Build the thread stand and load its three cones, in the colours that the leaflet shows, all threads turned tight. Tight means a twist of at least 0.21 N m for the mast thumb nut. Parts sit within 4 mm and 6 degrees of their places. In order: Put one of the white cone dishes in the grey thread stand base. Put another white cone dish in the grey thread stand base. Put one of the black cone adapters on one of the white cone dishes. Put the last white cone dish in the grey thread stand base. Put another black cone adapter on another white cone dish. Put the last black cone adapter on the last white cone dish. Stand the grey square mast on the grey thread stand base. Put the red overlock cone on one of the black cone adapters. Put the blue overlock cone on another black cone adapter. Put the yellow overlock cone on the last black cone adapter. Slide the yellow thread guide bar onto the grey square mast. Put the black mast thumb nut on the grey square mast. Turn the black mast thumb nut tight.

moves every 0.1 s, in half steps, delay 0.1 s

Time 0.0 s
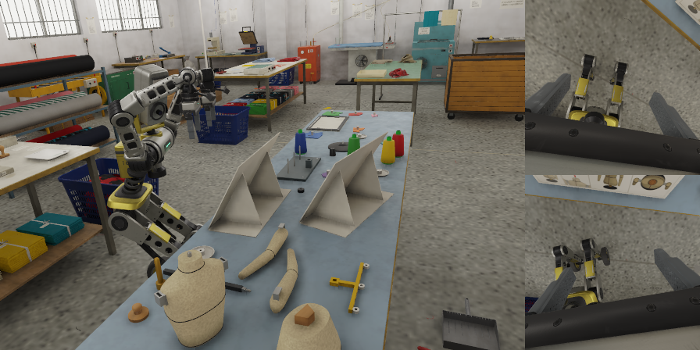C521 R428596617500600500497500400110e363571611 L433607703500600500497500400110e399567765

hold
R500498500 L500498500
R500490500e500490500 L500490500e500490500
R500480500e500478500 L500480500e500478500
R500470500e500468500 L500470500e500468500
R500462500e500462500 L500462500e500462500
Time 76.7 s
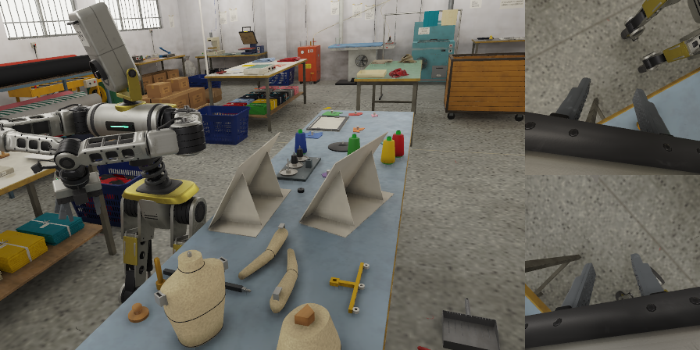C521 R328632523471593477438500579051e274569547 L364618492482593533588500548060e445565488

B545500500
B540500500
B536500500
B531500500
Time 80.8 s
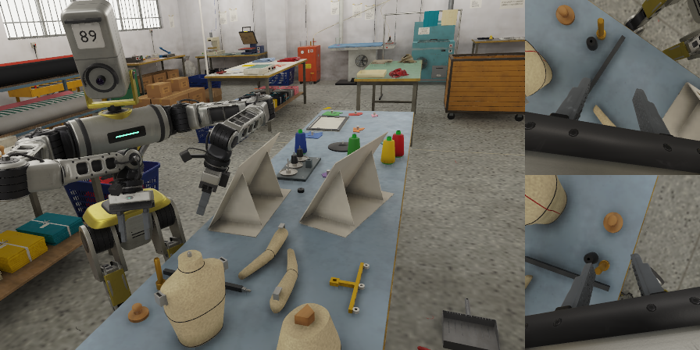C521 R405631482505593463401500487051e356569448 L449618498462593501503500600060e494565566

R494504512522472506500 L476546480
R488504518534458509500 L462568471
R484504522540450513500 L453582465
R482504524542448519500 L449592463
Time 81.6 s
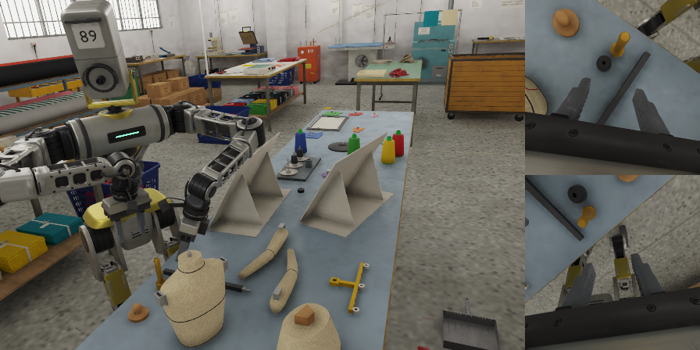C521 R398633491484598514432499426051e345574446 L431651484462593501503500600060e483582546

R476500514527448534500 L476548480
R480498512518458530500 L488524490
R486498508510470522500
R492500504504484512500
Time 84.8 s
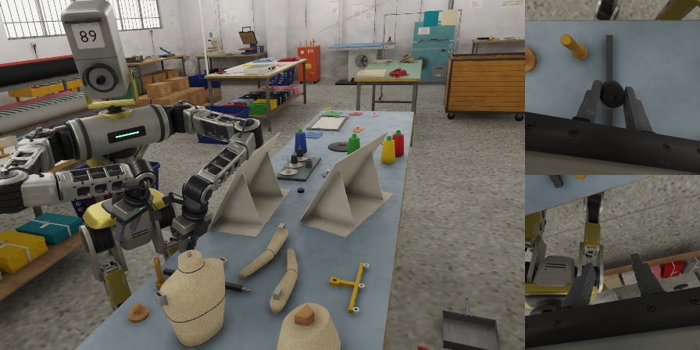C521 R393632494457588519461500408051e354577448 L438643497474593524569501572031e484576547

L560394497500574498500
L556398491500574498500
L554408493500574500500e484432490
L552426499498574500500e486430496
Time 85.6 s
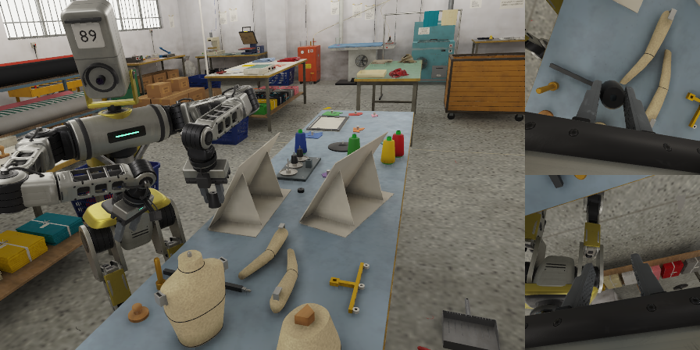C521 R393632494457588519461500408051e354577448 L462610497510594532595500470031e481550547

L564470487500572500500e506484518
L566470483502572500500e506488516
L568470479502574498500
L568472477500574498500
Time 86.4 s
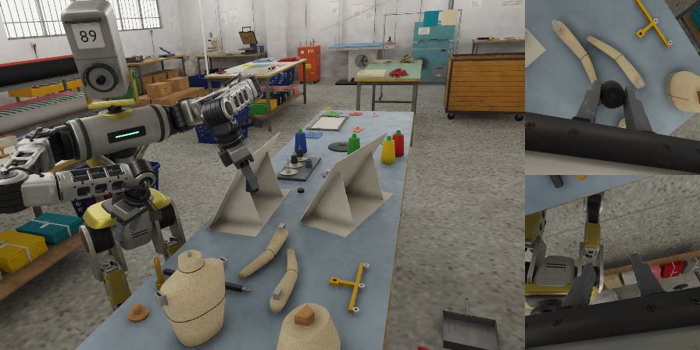C521 R393632494457588519461500408051e355577448 L491597488535594505516500401031e485547557

R566484505e560484517 L564472473500570496500
R602486508 L552478477500556498500
R624498510 L536484483500540498500e506498512
R618532508 L518492492500522498500
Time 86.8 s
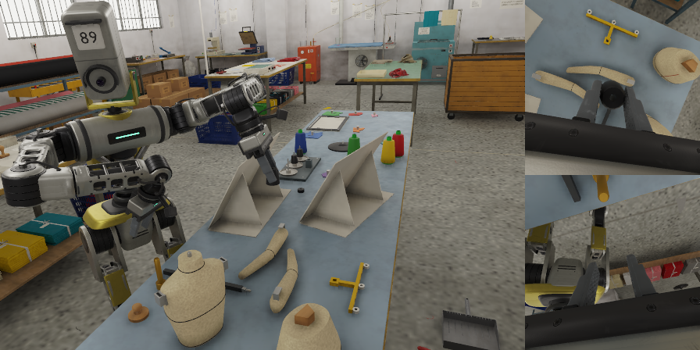C521 R410630495457588519461500408040e372575455 L503591483535593489470500405031e487547561

R600570506
R570606505
R546620503
R528606502
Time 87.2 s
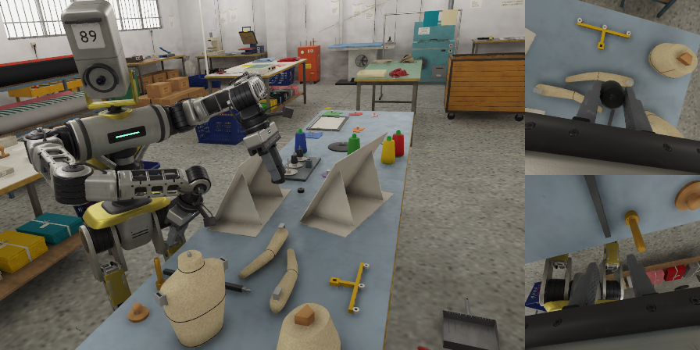C521 R429646496456588519461500408040e387586466 L505591482535593486464500407031e488547562

R518576502 L500500500
R508542500
hold
R500502500
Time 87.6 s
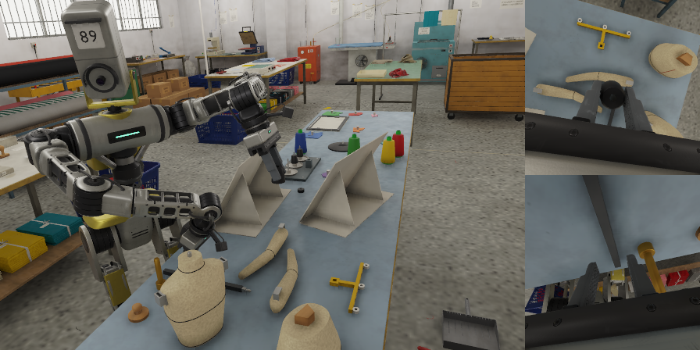C521 R433660496457588519461500408040e389592470 L505591482535593486464500407031e488547562

hold
R498506500
R484532506e496510498
R470560512
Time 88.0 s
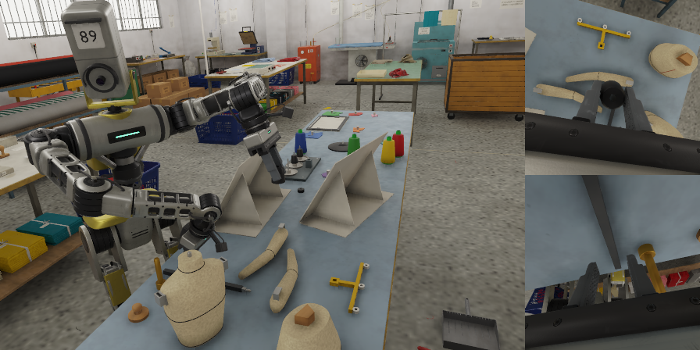C521 R432661497457588519461500408040e388592470 L505591483535593486464500407031e488547562

R470560512
R478546508
R488526506
R494510502
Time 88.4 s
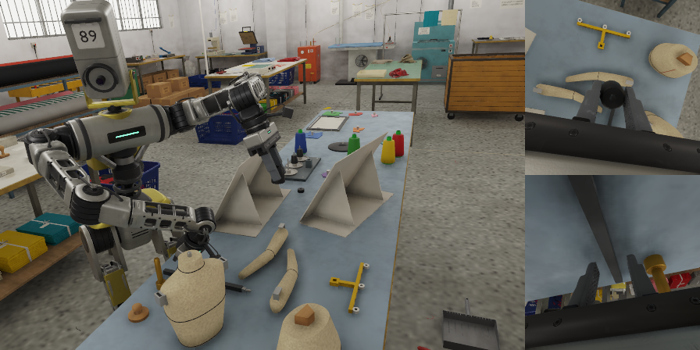C521 R427673499457588519461500408040e386598470 L505591482535593486464500407031e488547562

hold
R500500500
R500500500500500500460
hold
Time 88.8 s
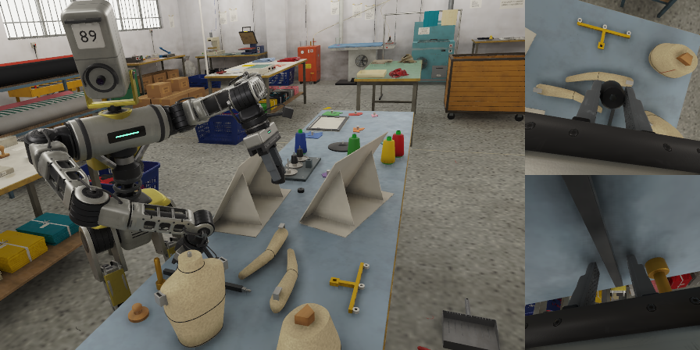C521 R426673499457588519461500408037e386598470 L505591482535593486464500407031e488547562

hold
hold
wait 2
R500468502
R496436502498502496500
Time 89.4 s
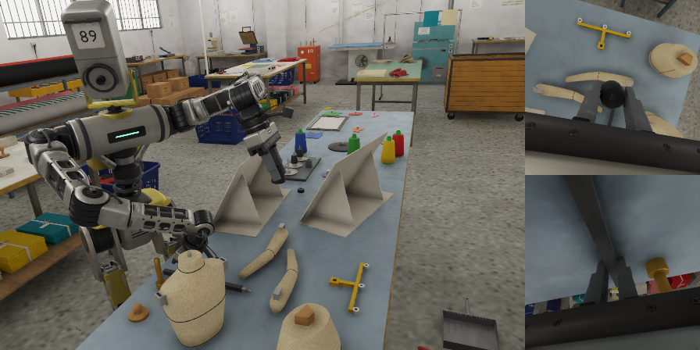C521 R426673499457588519461500408013e385597469 L505591482535593486464500407031e488547562

R486412504494506486500e467442451
R470402508490508478500
R450402503490508476500
R428408491490504476500
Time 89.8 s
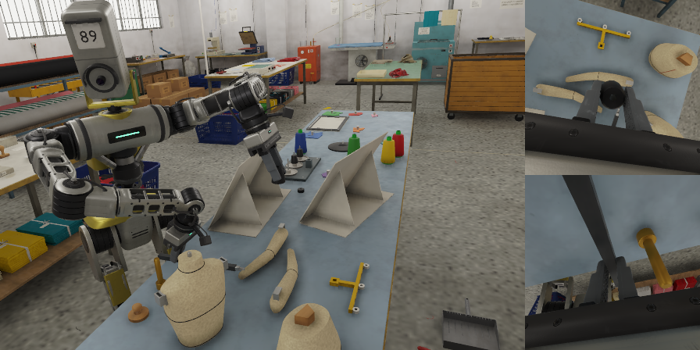C521 R422654500469594515457500410013e375584457 L505591482535593486464500407031e488547562

R408430473492496482500
R391456458494486488500
R385482444498482496500e373476466
R385500434500480500500e370482480
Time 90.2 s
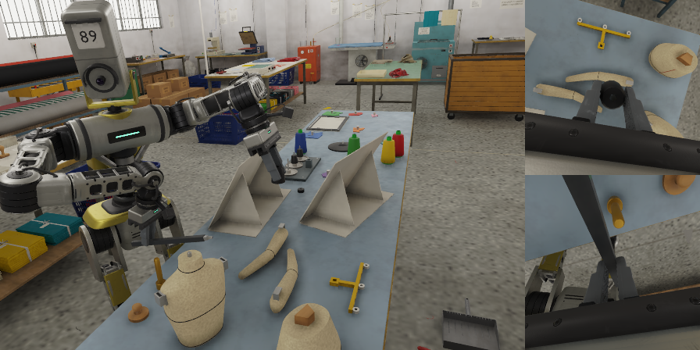C521 R401640494481598508462500408013e350576447 L505591482535593486464500407031e488547562

R389510426502480506500
R393514418502484508500
R410514405502494512500
R430514391504506518500
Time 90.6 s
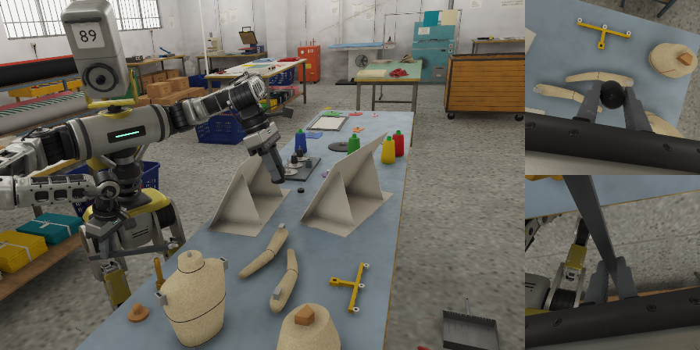C521 R378642477476597508473501404013e323575447 L505591482535593486464500407031e488547562

R456514381506516522500
R476518378506522524500
R492520396506516522500e538502491
R501522424506506516500
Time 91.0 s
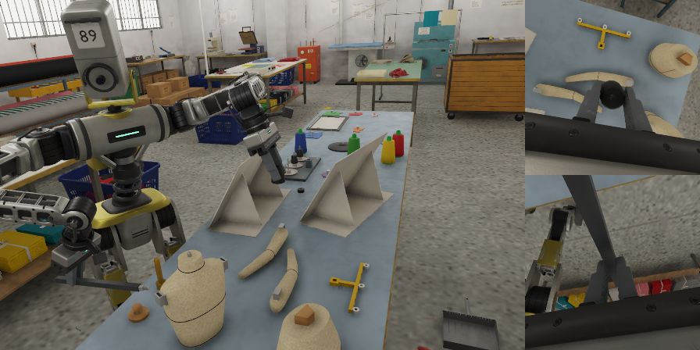C521 R369646452462591517461501408013e322575448 L505591482535593486464500407031e488547562

R503514456502500510500
R502506484
hold
hold
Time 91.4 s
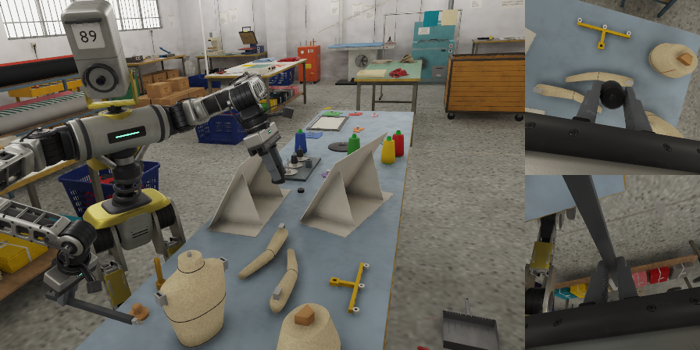C521 R370648444457588519461500408013e326576447 L505591482535593486464500407031e488547562

hold
B500500497
B500500490
B500500480
L498500498 B500500470
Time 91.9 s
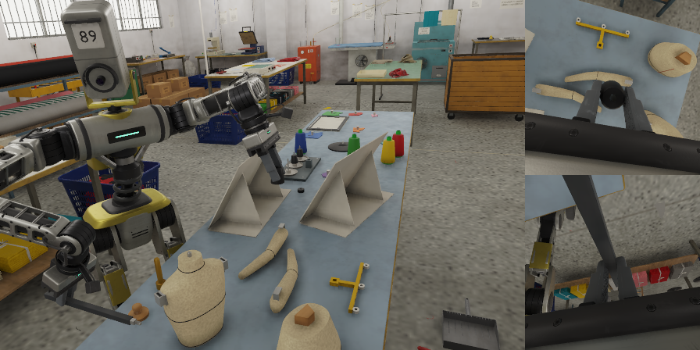C521 R367648445457588519459500409013e323576448 L503591480535593486462500407031e487547558

R498500498 B500500461
B500500454
R498500500 B500500446
L498500498500502500500 B500500439
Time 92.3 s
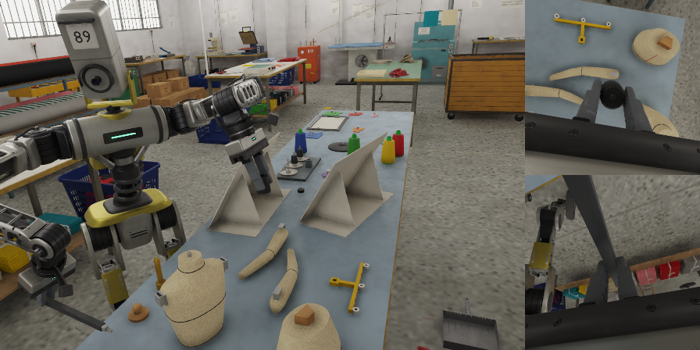C521 R352648446460588525448500415013e307576456 L491591464533593482451500413031e485547542

B500500433
B500500429
B500500425
B500500421
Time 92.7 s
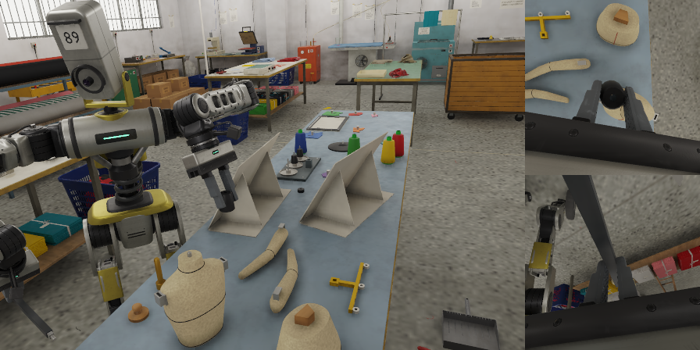C521 R328648453466588532431500427013e285576473 L468591442528593475434500425031e478547519

B500500419
B500500419
B500500420
B500500421
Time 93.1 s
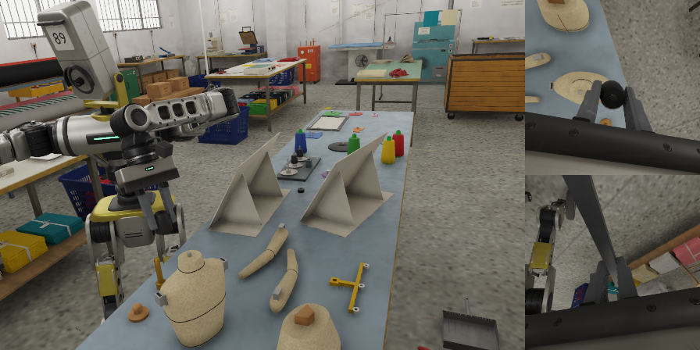C521 R302648467475588540416500446013e266576497 L435591422521593469417500444031e463547494

B500500424
B500500428
B500500433
B500500439
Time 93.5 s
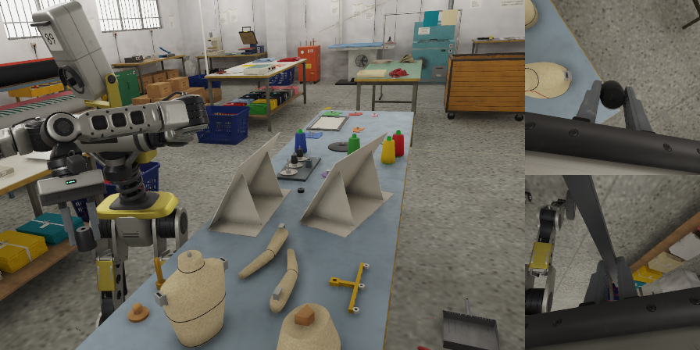C521 R282648486485588544406500467013e253576522 L401591412514593465407500464031e445547476

B500500445
B500500453
L502500500 B500500461
B500500470
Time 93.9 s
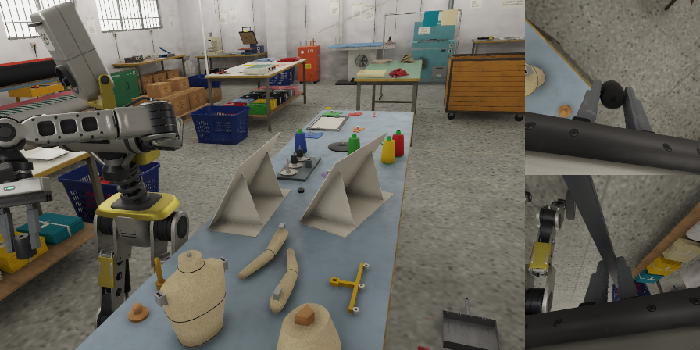C521 R270648501492588546402500482013e248576540 L376591409508593463402500479031e432547467

B500500479
R502498498 L502500500 B500500488
L504500500 B499500496
B497500500
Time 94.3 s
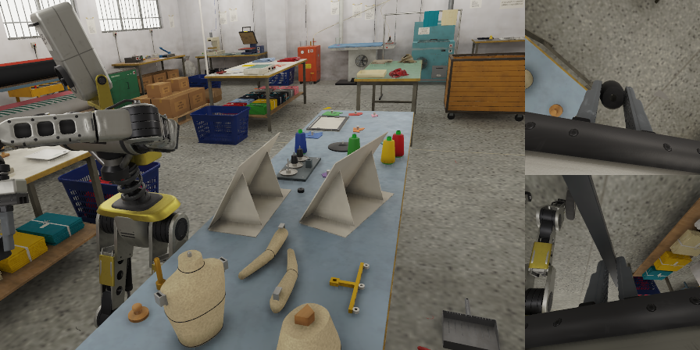C521 R267648507494588547401500488013e247576545 L368591409506593463401500484031e428547464

B492500501
R500500500 B487500500
L500498502500498500500 B483500500
B479500500
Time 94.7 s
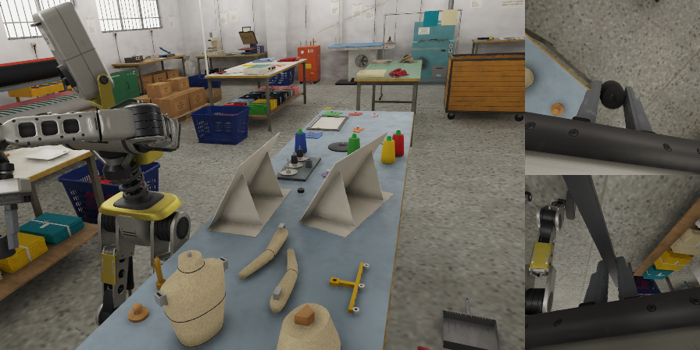C521 R268648510494588547401500488013e249576550 L370591413506593463401500484031e430547469

B475500500
B471500500
B467500501
B463500501
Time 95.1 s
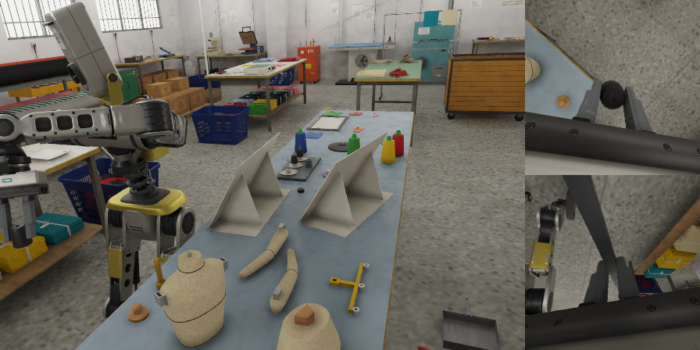C521 R273648521494588547401500487013e254576561 L374591424506593463401500483031e434547481

B459500500
B455500500
B452500501
B448500501
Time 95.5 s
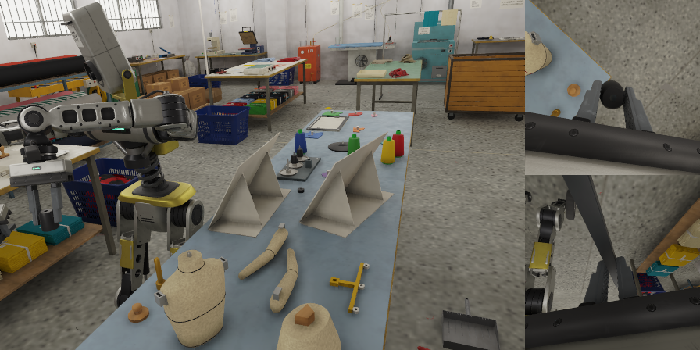C521 R279648538494588547401500487013e260576579 L381591441506593463401500483031e441547499

B445500500
B443500500
B440500501
B437500501
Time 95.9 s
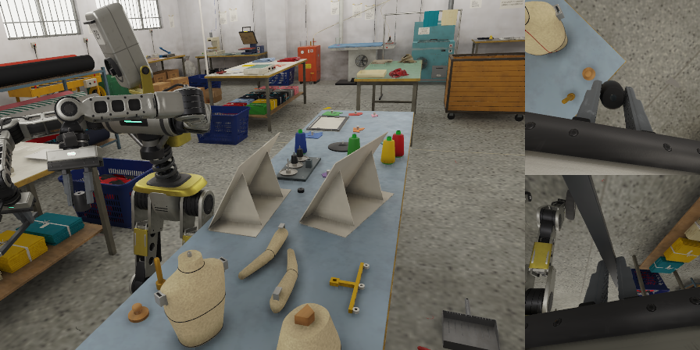C521 R288648560494588547401500487013e269576602 L389591464506593463401500483031e450547522

B435500501
B433500501
B431500501
B429500500
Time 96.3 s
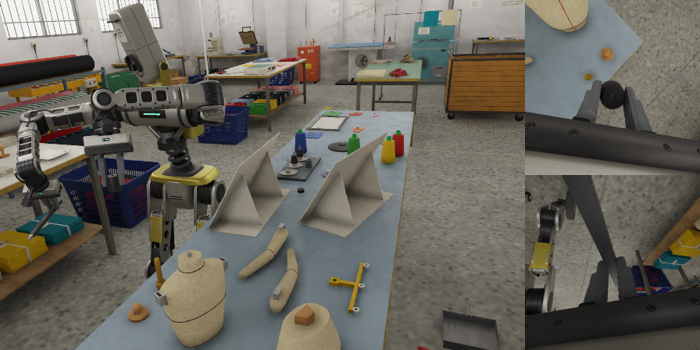C521 R298648587494588547401500487013e279576629 L400591491507593463401500483031e461547550

B428500500
B426500501
B425500501
B425500501
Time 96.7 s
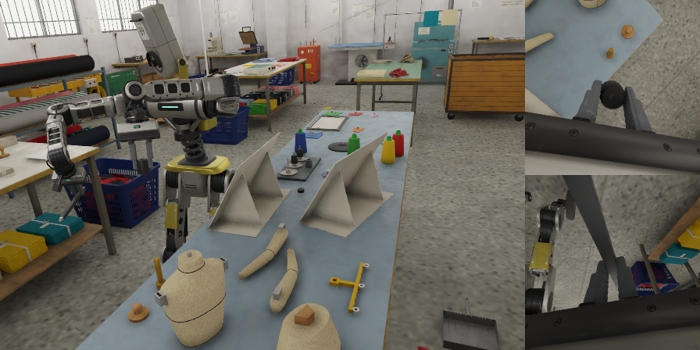C521 R309648617494588547401500487013e291576659 L411591521507593463402500483031e472547580

B425500501
L500500500 B425500501
B425500501
B425500501
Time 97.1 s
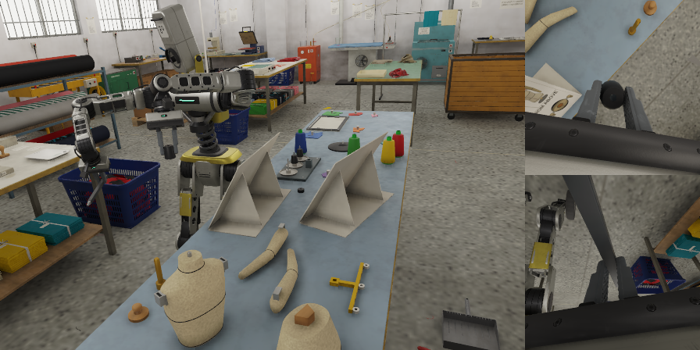C521 R321648647494588547401500486013e302576689 L423591552507593463402500482031e484547611

B425500500
B426500500
B428500501
B429500501
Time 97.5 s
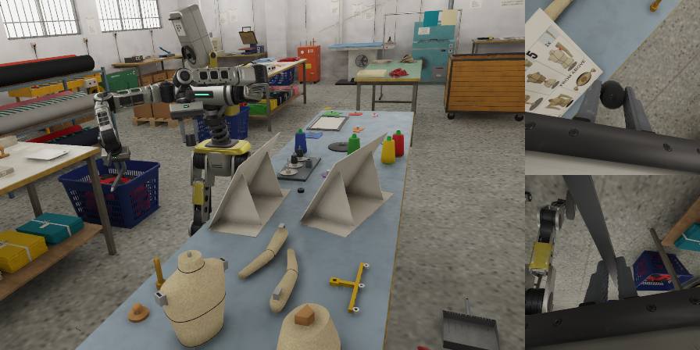C521 R332648678494588547401500486013e313576720 L435591582507593463402500482031e495547642

B431500501
B433500501
B435499501
B437500500
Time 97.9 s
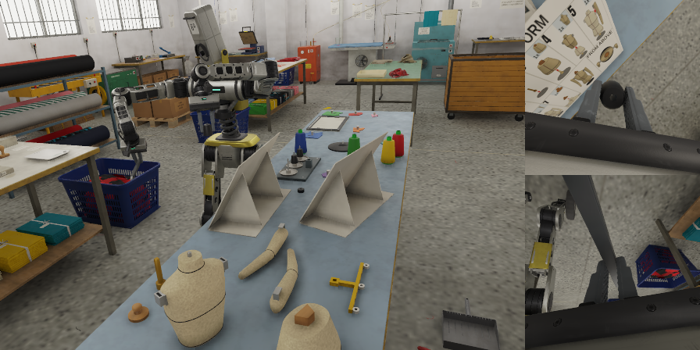C521 R342648706493588547401500486013e323576747 L445591610507593463402500482031e505547670

B439500500
B442500501
B445500501
B448500501
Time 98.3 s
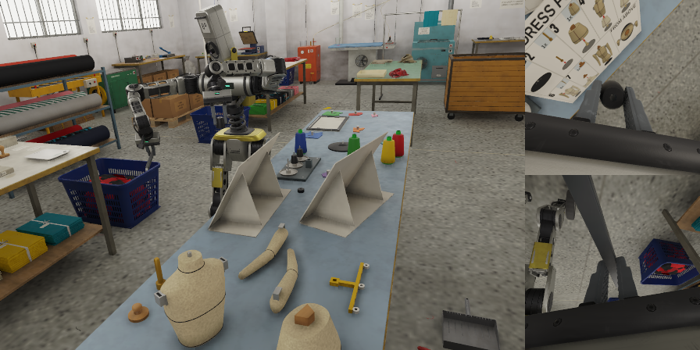C521 R351648730493588547401500486013e332576771 L454591635507593463402500482031e514547694

B452500500
B455500500
B459500500
B462500501
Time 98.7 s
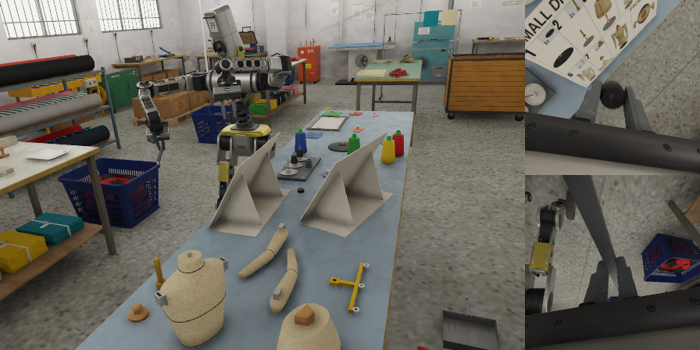C521 R358648750493588547401500486013e339576790 L461591655507593463402500482031e521547713

B466500501
B470500500
B475500500
B479500500
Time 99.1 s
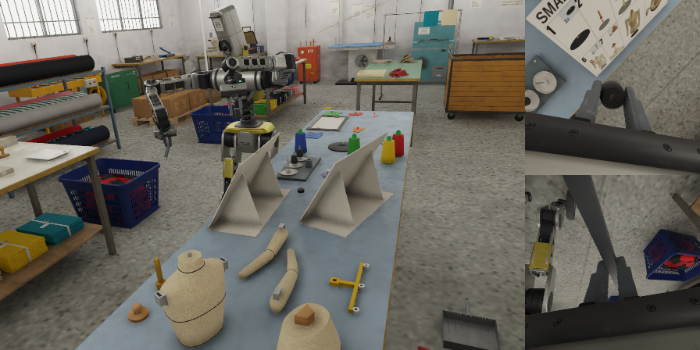C521 R363648763493588546401500485013e343576802 L466591668507593463402500482031e525547725

B483500500
B487500500
B492500500
B496500500
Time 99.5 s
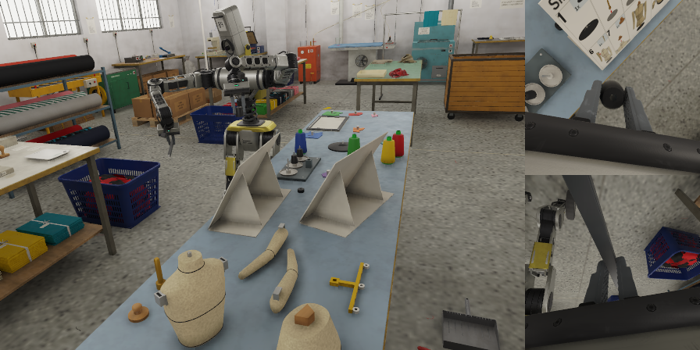C521 R366648769493588546401500485013e345576808 L469591674507593463402500481031e527547731

B499500505
B499500516
B499500531
R502498498 L504500500 B498500545
